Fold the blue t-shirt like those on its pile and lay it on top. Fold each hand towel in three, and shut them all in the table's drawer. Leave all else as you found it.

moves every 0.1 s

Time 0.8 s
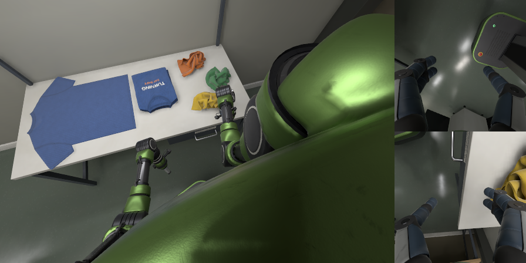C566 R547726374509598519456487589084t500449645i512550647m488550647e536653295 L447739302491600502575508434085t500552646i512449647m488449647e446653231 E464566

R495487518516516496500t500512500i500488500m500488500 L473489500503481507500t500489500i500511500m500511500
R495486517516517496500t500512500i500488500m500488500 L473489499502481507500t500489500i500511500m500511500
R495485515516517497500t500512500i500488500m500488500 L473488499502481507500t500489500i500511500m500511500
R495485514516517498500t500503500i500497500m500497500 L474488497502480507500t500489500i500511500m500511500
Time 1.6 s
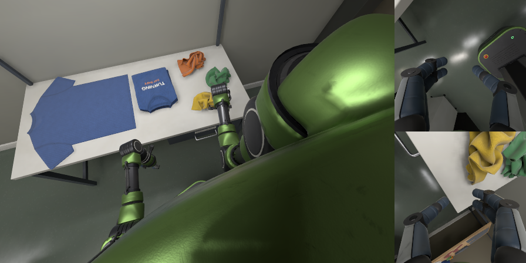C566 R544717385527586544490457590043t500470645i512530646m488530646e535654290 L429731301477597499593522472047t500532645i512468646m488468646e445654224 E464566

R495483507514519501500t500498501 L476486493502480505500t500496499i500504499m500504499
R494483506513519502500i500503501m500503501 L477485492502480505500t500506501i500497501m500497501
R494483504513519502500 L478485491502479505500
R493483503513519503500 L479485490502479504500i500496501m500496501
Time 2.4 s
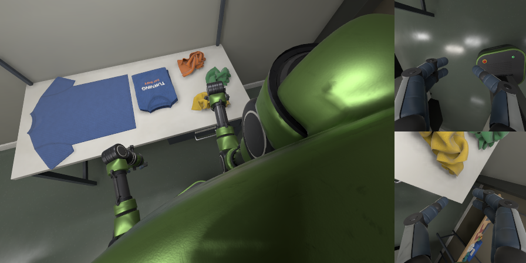C566 R540705388545573551533433567045t500468646i512531647m488531647e535655287 L414720295471595489592531523045t500532645i512470646m488470646e446655217 E464566

R492485496510520506500 L482484488502480503500
R491485495510520507500 L483484487502480503500
R490485494509520507500 L484483486502479502500
R490486493509520508500 L485483486503479502500
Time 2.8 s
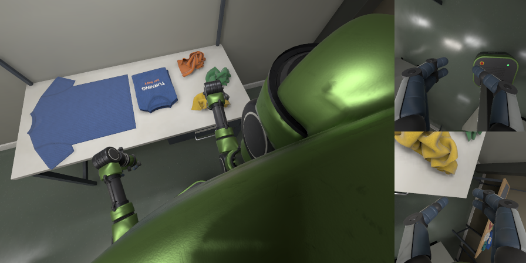C566 R537700387551571547552430549045t500468646i512531647m488531647e535655285 L408715290472595484583532545045t500532645i512469646m488469646e447655214 E464566

R490487492508520509500 L486483486503479502500
R488488491508520509500 L487483486503479501500
R487488490507520510500 L488483486503479501500
R486489489507519510500 L489483486503479501500
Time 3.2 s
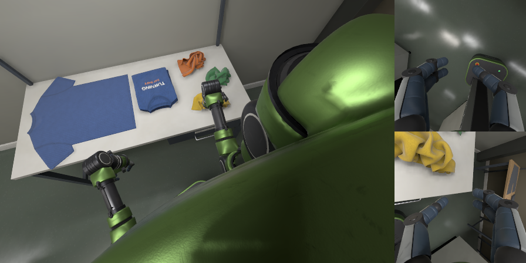C566 R533696384554573541569433528045t500468646i512531647m488531647e535655283 L403709286475595481569531565045t500532645i512469646m488469646e448655211 E464566

R486489488506519511500 L489483486503479501500
R485490487505519511500 L490483486504479500500
R484490487504519512500 L491483486504479500500
R483490486504519513500 L492483486504480500500
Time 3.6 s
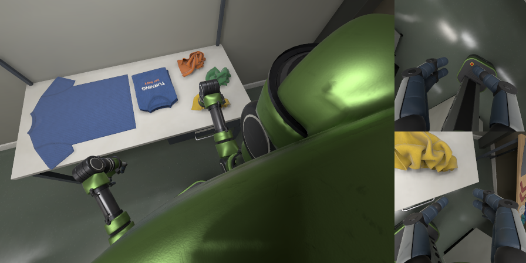C566 R528693380553577535580441510045t500468646i512531647m488531647e536655281 L400704282479596480553528580045t500532645i512469646m488469646e451655208 E464566

R482490486503519513500 L492482486504480500500
R481490485502519513500 L492482487505480499500
R480490485502519514500 L493482487505479499500
R479490485501519514500 L494481487505479499500
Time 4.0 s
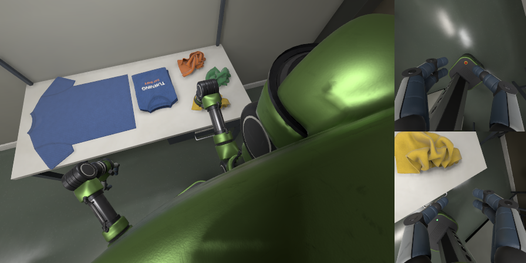C566 R521690375546585525589456486045t500468646i512531647m488531647e536655279 L398698277486597481530523593045t500532645i512469646m488469646e453654206 E464566

R478491484501518515500 L495481487505480499500
R477490484500518515500 L495481487505480499500
R476490483499517515500 L496481488506480499500
R475489483499517516500 L496481489506480499500
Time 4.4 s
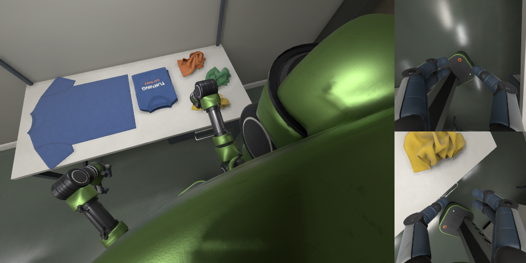C566 R512687370535592516590471467045t500468646i512531647m488531647e537655277 L396691274492598485507516599045t500532645i512469646m488469646e456654203 E464566

R474489482498517516500 L496481489507481498500
R474488482497516516500 L497481489507481498500
R473487482497516516500 L497480489507481498500
R472486482496515517500 L498479490507481498500
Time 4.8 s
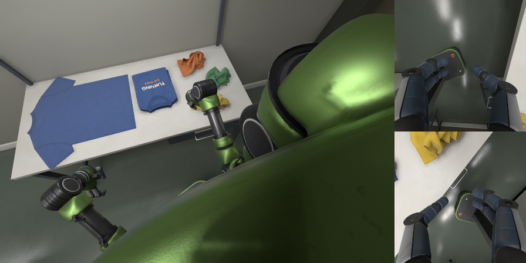C566 R503683364520598508586487451045t500468646i512531647m488531647e538655276 L395685270497600492485508599045t500532645i512469646m488469646e459653202 E464566

R472485481495515517500 L498479489507481498500
R474485483495513516500 L498481491507484498500
R479487486496511513500 L498484493506487499500
R486491490497507509500 L499490495504491499500
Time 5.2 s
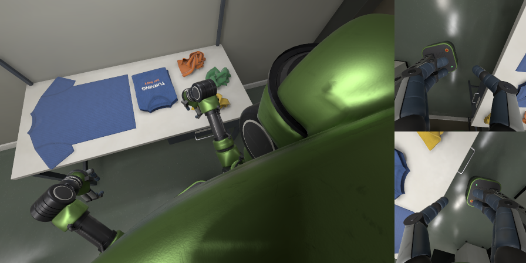C566 R494679359503600501579498439045t500468646i512531647m488531647e538655274 L394679268500600499467501594045t500532645i512469646m488469646e462653201 E464566

hold
L501498498
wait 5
R501499498 L501499498
hold
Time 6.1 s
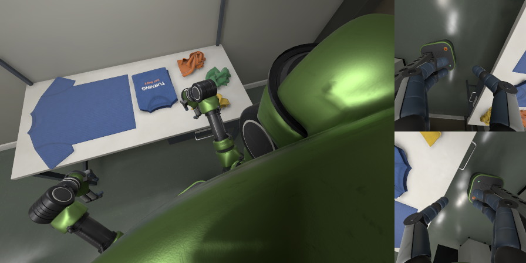C566 R492678358500600500578500437045t500468646i512531647m488531647e538655274 L394678268500600500464500593045t500532645i512469646m488469646e463653201 E464566

hold
hold
hold
B502504499
B506509497
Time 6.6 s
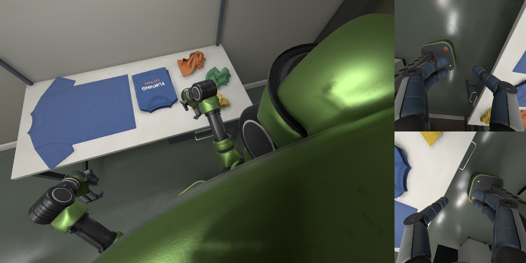C566 R492678357500600500578500437045t500468646i512531647m488531647e538655273 L394678267500600500464500593045t500532645i512469646m488469646e463653200 E464566

B511516494
B515522492
B519528490
B523533488
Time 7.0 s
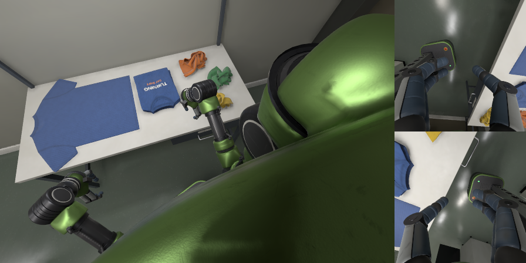C566 R492678357500600500578500437045t500468646i512531647m488531647e537655274 L393678267500600500464500593045t500532645i512469646m488469646e462653201 E464566

B527538486
B530543484
B533547482
B536550481
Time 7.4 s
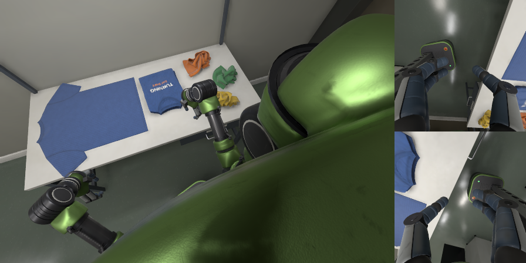C566 R492678357500600500578500437045t500468646i512531647m488531647e538655274 L394678267500600500464500593045t500532645i512469646m488469646e462653201 E464566

B538553480
B540556479
B541559478
B542560478
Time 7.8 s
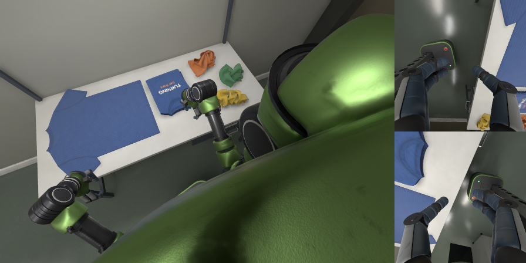C566 R492678357500600500578500437045t500468646i512531647m488531647e538655274 L394678267500600500464500593045t500532645i512469646m488469646e463653201 E464566

B542560478
B542560478
B542559478
B541558478
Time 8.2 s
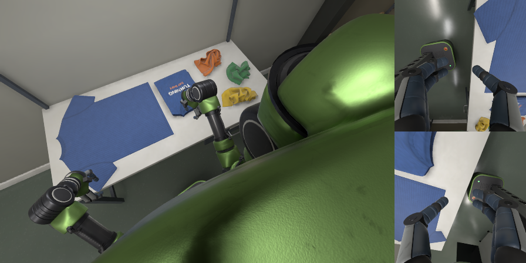C566 R493678358500600500578500437045t500468646i512531647m488531647e535655273 L394678268500600500464500593045t500532645i512469646m488469646e459653201 E464566

B539556479
B537553480
B535550482
B533547483
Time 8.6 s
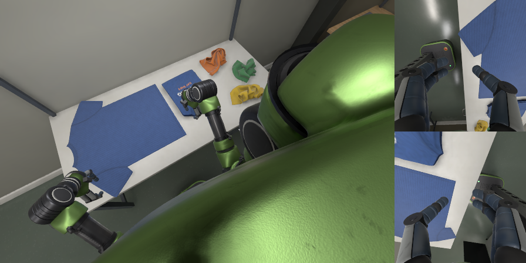C566 R493678357500600500578500437045t500468646i512531647m488531647e539655274 L394678267501600500464500593045t500532645i512469646m488469646e464653201 E464566

B530542485
B526537486
B522532488
B518527490
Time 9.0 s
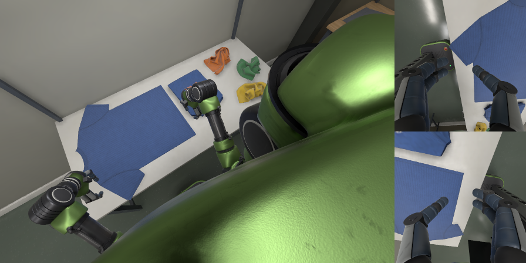C566 R493678357501600500578500437045t500468646i512531647m488531647e540655273 L395678267501600500464500593045t500532645i512469646m488469646e465653200 E464566

B514521492
B510515495
B506508497
hold
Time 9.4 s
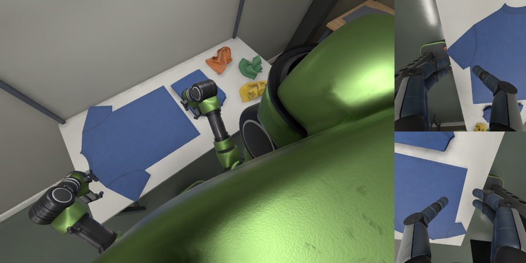C566 R493678357501600500578500437045t500468646i512531647m488531647e540655274 L395678267501600500464500593045t500532645i512469646m488469646e465653201 E464566

hold
hold
hold
hold
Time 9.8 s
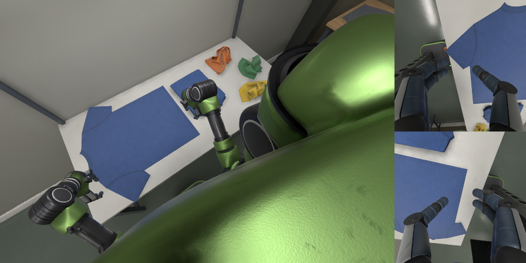C566 R492678357500600500578500437045t500468646i512531647m488531647e538655273 L394678267500600500464500593045t500532645i512469646m488469646e462653200 E464566

hold
E506499
E527494
E558486
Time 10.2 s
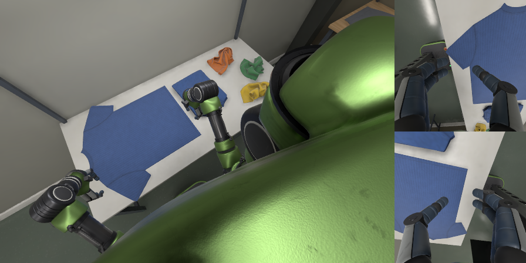C566 R494678357500600500577500436045t500468646i512531647m488531647e539655273 L395678269500600500465500594045t500532645i512469646m488469646e463653201 E464566

E590478
E610474
E610474
E590479
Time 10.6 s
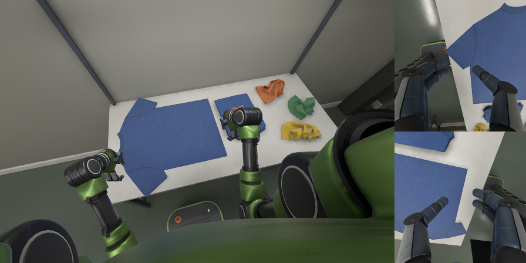C560 R545679347500600500544500410045t500468646i512531647m488531647e551656252 L417679307500600500507500600045t500532645i512469646m488469646e451654217 E489560

E556487
hold
hold
hold
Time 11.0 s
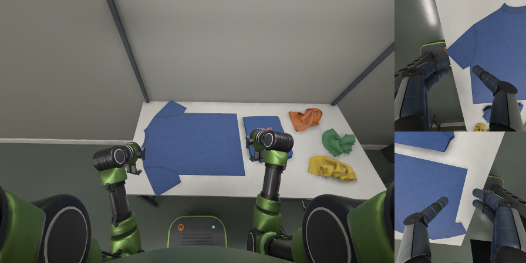C558 R565680335500600500526500403045t500468646i512531647m488531647e553657241 L433680321500600500526500596045t500532645i512469646m488469646e449655226 E500557

hold
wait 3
R500503498e500504500 L500503498e500503500
R500509498e500509500 L500509498e500509500
R500516498e500517500 L500516498e500517500
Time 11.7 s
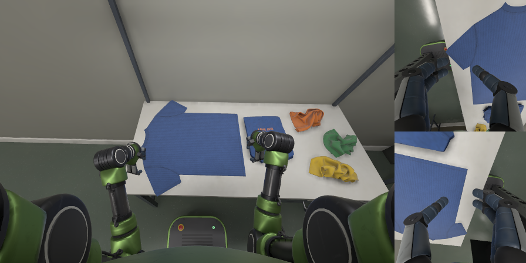C558 R566680335500600500526500403045t500468646i512531647m488531647e553656240 L433680321500600500527500596045t500532645i512469646m488469646e449654226 E500557

R500522499e500523500 L500523499e500523500
R500529499e500526499 L500529499e500526499
R500533499e500527498 L500533499e501527498
R500531499e500527498 L500531499e500527499
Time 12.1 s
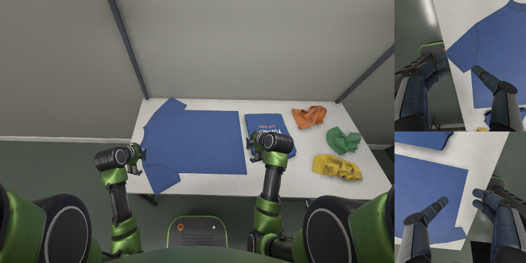C558 R566682335500600500526500403045t500468646i512531647m488531647e553656240 L433682321500600500527500596045t500532645i512469646m488469646e449654226 E500557

R500528499e500527499 L500528499e500527500
R500526499e500527500 L500526499e500527500
R500526499e500527500 L500526499e500527500
R500527499e500527500 L500527499e500527500
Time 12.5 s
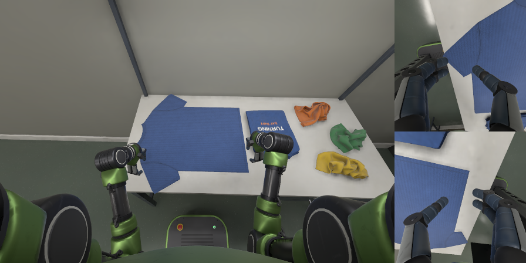C558 R566682335500600500526500403045t500468646i512531647m488531647e553656240 L433682321500600500527500596045t500532645i512469646m488469646e449654225 E500557

R500527499e500527500 L500527499e500527500
R500526499e500527500 L500526499e500527500
R500525499e500527500 L500525499e500527501
R500526499e500527500 L500526499e500527500
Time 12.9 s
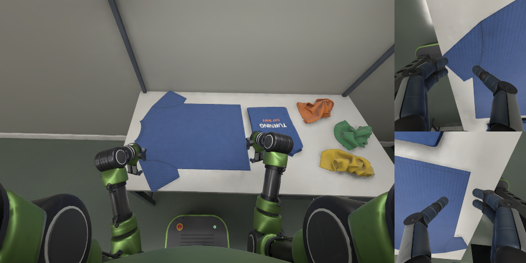C558 R566682335500600500526500403045t500468646i512531647m488531647e553656240 L433682321500600500527500596045t500532645i512469646m488469646e449654225 E500557

R500526499e500527500 L500526499e500527500
R500526499e500527500 L500526499e500527500
R500526499e500527500 L500526499e500527500
R500524499e500527501 L500524499e500527501
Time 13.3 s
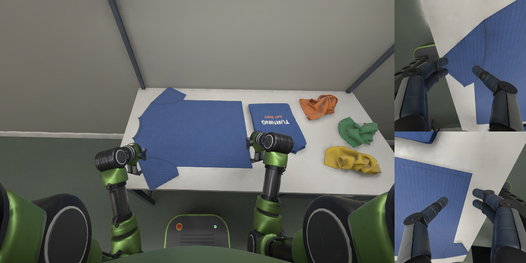C558 R566682335500600500526500403045t500468646i512531647m488531647e553656240 L433682321500600500527500596045t500532645i512469646m488469646e449654225 E500557

R500519499e501527503 L500519499e499527503
R500512499e501519503 L500512499e499520503
hold
hold
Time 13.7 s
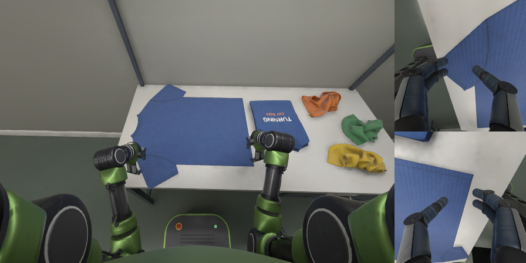C558 R566680335500600500526500403045t500468646i512531647m488531647e553657240 L433680321500600500527500596045t500532645i512469646m488469646e449655226 E500557

hold
R500504498 L502504496
R501508497500501500500 L505508494500501500500
R502514495500502500500 L509514490500502500500
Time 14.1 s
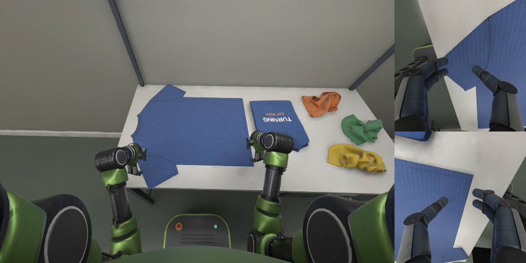C558 R566682335500600500525500403045t500468646i512531647m488531647e553657240 L434682320500600500527500596045t500532645i512469646m488469646e449655225 E500557

R503518493500503500500 L512518488
R503521493501503500500 L514522485500503500500
R503521493501503500500 L514522485
R502523493500503500500 L514523485501503500500
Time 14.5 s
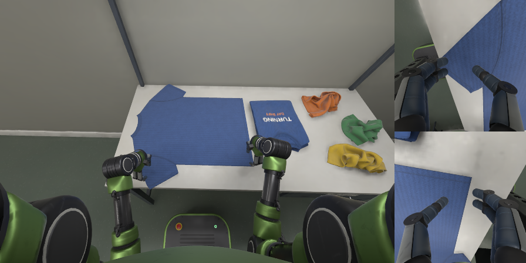C558 R567688333500600500522500402045t500468646i512531647m488531647e552657236 L438688316500600500530500595045t500532645i512469646m488469646e450653218 E500557

R502524494500503500500 L512524487501503500500
R502526495 L509526490
R501526496 L506527493
R501523498 L503524496
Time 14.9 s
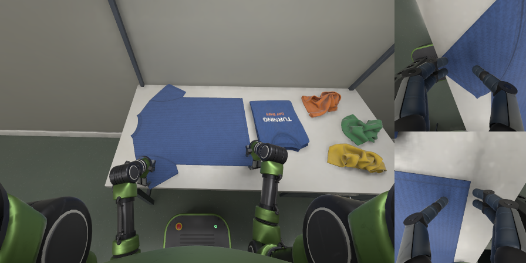C558 R567696332500600500520500402045t500468646i512531647m488531647e551656232 L441696313500600500532500595045t500532645i512469646m488469646e449651212 E500557

R500519499 L502519498
R500512499 L501511499
hold
hold
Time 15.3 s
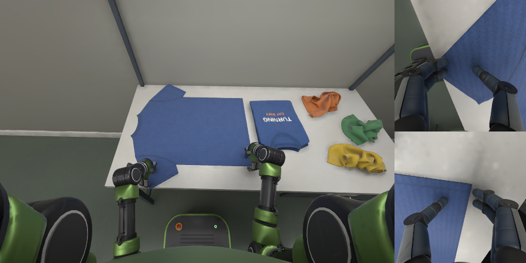C558 R568701331500600500520500402045t500468646i512531647m488531647e551656231 L442701312500600500532500595045t500532645i512469646m488469646e449650210 E500557

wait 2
R500501499 L500502500
R500503500 L500503500
R500504500 L500504500
R500504500
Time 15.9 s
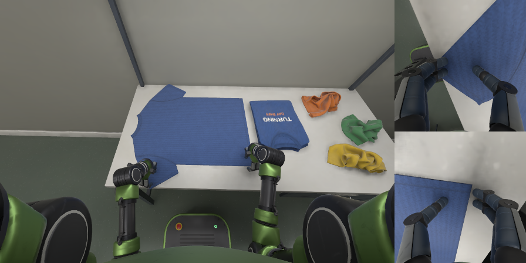C558 R568702332500600500520500402045t500469645i512531647m488531647e551656231 L442702313500600500532500595045t500532645i512469646m488469646e449650211 E500557

L500503499
Rt500499500
hold
L500503500m500499501
Lt500501501i500499501
Rt500499501
hold
Rt500504500i500495500m500495500 L500503500t500495500i500505500m500505500
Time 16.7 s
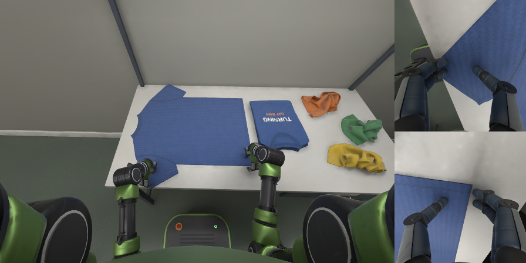C557 R568702332500600500520500402045t500469645i512531647m488531647e551656232 L442702313500600500532500595045t500532646i512469647m488469647e449650211 E500557

R500503501t500505500 L500503501
R499502502t500505500i500495500m500495500 L501503502t500495500i500505500m500505500
R499502503t500505500i500495500m500495500 L501503503t500495500i500505500m500505500
R499502503t500505500i500495500m500495500 L501503503t500495500i500505500m500505500
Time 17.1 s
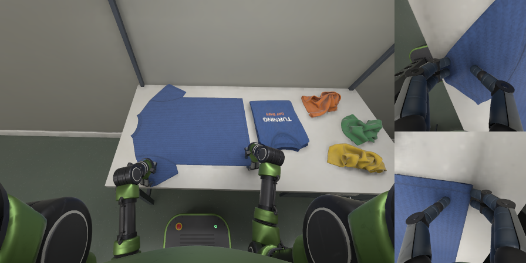C557 R567702333500600501520501402035t500473645i512526647m488526647e551656232 L442702313500600501532499595036t500527646i512474647m488474646e449650211 E500557

R499502503t500505500i500495500m500495500 L501503503t500495500i500505500m500505500
R499502502t500505500i500495500m500495500 L501503503t500495500i500505500m500504500
R499502502t500504500i500495500m500495500 L501503503t500495500i500505500m500504500
R499502502t500504500i500495500m500495500 L501503503t500495500i500505500m500504500
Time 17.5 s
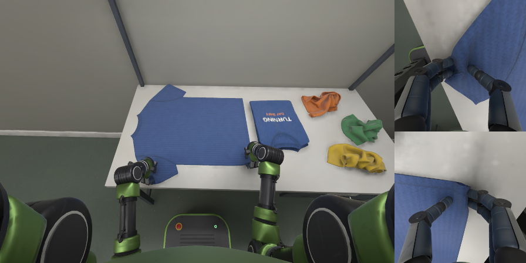C558 R567702334500600501520501402024t500478645i512520647m488520647e551656233 L443702315500600501532499595025t500522645i512480646m488479646e448651212 E500557

R499502503t500504500i500495500m500495500 L501503502t500495500i500504500m500504500
R499502503t500504500i500495500m500495500 L501503502t500495500i500504500m500504500
R499502503t500504500i500495500m500495500 L501503502t500495500i500504500m500504500
R499502503t500504500i500495500m500495500 L501502502t500496500i500504500m500504500
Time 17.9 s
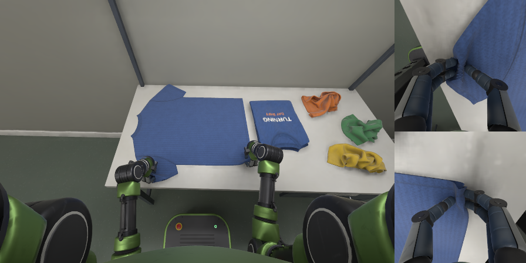C558 R567702335500600501520501402014t500483645i512514647m488514647e552657234 L443702316500600501532499595014t500516645i512485646m488484646e448651213 E500557

R499502503t500504501i500495500m500495500 L501502502t500496500i500504500
R499502502t500503501i500495500m500495500 L501502502t500496500i500504500m500504500
R499502502t500504501i500495500m500495500 L501503503t500496500i500504500
R499502502t500504500i500495500m500494500 L501503503t500496500i500504500m500504500
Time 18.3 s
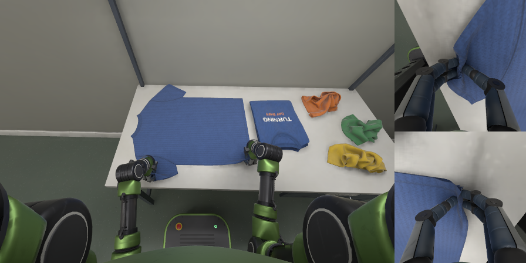C558 R567702336500600501520501402004t500488645i512509647m488509647e552657235 L443702317500600501532499595006t500512645i512490646m488488646e448652214 E500557

R499502502t500505500i500495500m500494500 L501502503t500496500i500504500
R499503502t500505500i500494500m500494500 Lt500496501i500504501m500504501
Rt500501500i500494499m500493499 Lt500496501i500504501
Rt500507497i500493497m500492497 L500503500t500496500i500505500m500505500
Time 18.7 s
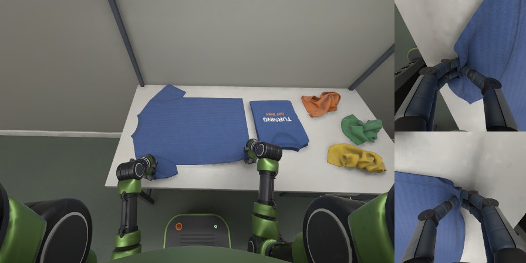C557 R567702337500600500520500402000t500489646i512506648m488507648e552657236 L444702318500600501532499595000t500508646i512493647m488491647e447652216 E500557

Rt500519491i500485492m500483492 Lt500499499i500507499m500506499
Rt500528483i500478487m500477487 Lm500507499
R500503500t500530481i500476486m500475485 Li500502499m500507499
Rt500529482m500475486 Li500503499m500504499
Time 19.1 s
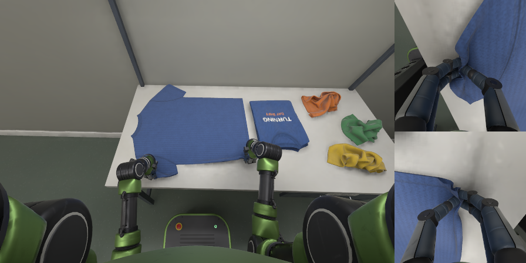C557 R566702337500600500520500402000t500491645i512504647m488505647e552657236 L444702318500600501532499595000t500510646i512495647m488495647e447652216 E500557

Lt500488494i500510495m500509495
Lt500477488i500518491m500516491
Lt500471482i500524486m500522487
hold
hold
Li500523487
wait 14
R500502500 L500502499
R500499500 L500498500
R500497500 L500493500
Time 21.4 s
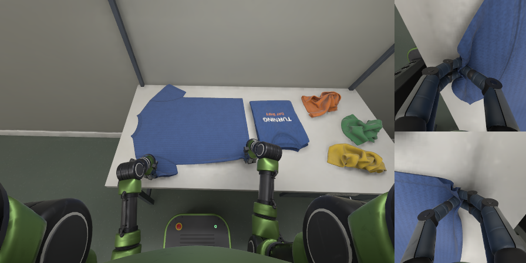C558 R566702337500600500520500402000t500491645i512504647m488505647e552657236 L444702318500600501532499595000t500508645i512496646m488496646e447652216 E500557

R500494501 L500486502
R500491502 L500480504
R500488503 L500474507
R500486503 L500471509
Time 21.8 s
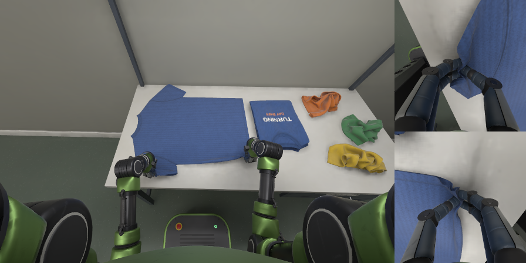C558 R566699338500600500520500402000t500491645i512504647m488505647e552657237 L444696319500600500532500595000t500508645i512496646m488496646e447653217 E500557

R500486504 L500469511
R500486505 L501469513
R500486507 L501469516
R501486508 L501470518
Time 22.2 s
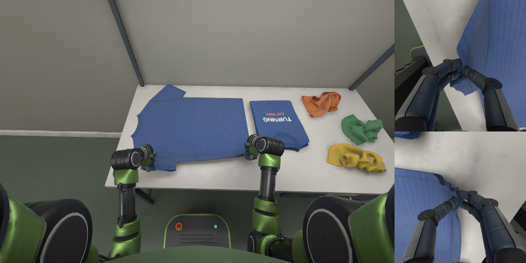C558 R566695339500600500520500402000t500491645i512504647m488505647e553657239 L444686324500600500532499595000t500508645i512496646m488496646e446655224 E500557

R501487508 L500471520
R500488509 L500473522
R500489510 L500475523499500500500
R500489510 L501476525
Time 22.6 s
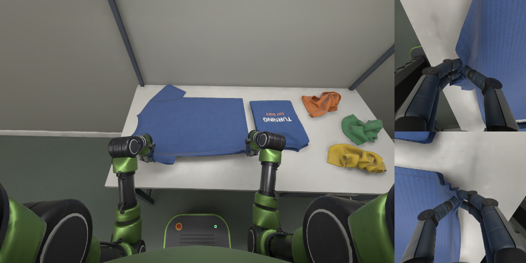C558 R567691343500600500520500402000t500491645i512504647m488505647e554657244 L444676331500600500532500595000t500508645i512496646m488496646e445657236 E500557

R500490511499500500500 L501478526499500500500
R500490512498500500500 L501480528499500500500
R500492512496500500500 L501482529498500500500
R501492512496500500500 L501484529498500500500
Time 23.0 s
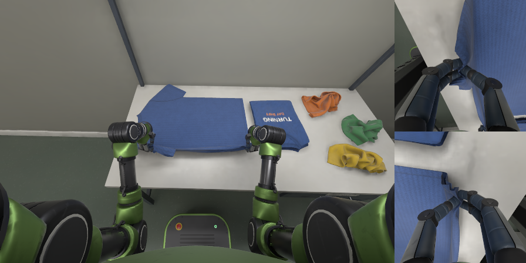C558 R567688347500600498520498402000t500491645i512504647m488505647e555657250 L444670340500600498532501595000t500508645i512496646m488496646e444657250 E500557

R501495508 L500489520
R501497504 L500494510
hold
hold
